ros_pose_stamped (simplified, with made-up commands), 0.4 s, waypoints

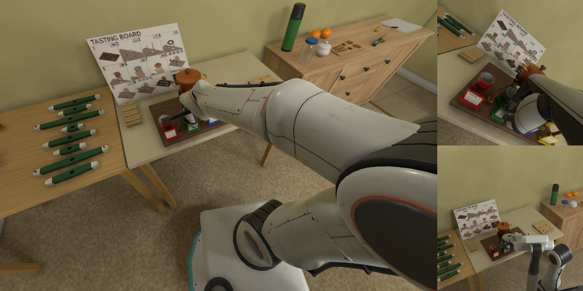R 523 168 77, 12 0 -99, 97 19 12, 2, tips 21 49 177, 22 84 179, 9 63 97, -14 58 86, -31 57 78. Base. Camera 12 145 614, 57 -10 -82, -17 -99 0
pose: {position: {x: 0.5230, y: 0.1676, z: 0.0773}, orientation: {x: 0.635, y: 0.770, z: 0.038, w: 0.048}}
gripper: {position: 0.0025}
thumb: {thumb_x: 0.0209, thumb_y: 0.0494, thumb_z: 0.1768}
index: {index_x: 0.0222, index_y: 0.0837, index_z: 0.1787}
middle: {middle_x: 0.0091, middle_y: 0.0627, middle_z: 0.0970}
ring: {ring_x: -0.0142, ring_y: 0.0584, ring_z: 0.0864}
little: {little_x: -0.0308, little_y: 0.0568, little_z: 0.0780}
base: {forward: 0.0000, left: 0.0000, turn_left: 0.000}

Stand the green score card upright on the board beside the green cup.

pose: {position: {x: 0.5236, y: 0.1639, z: 0.1175}, orientation: {x: 0.635, y: 0.770, z: 0.038, w: 0.048}}
gripper: {position: 0.0093}
thumb: {thumb_x: 0.0213, thumb_y: 0.0430, thumb_z: 0.1769}
index: {index_x: 0.0216, index_y: 0.0900, index_z: 0.1782}
middle: {middle_x: 0.0091, middle_y: 0.0621, middle_z: 0.1050}
ring: {ring_x: -0.0140, ring_y: 0.0561, ring_z: 0.0925}
little: {little_x: -0.0298, little_y: 0.0544, little_z: 0.0831}
base: {forward: -0.0002, left: 0.0001, turn_left: 0.000}
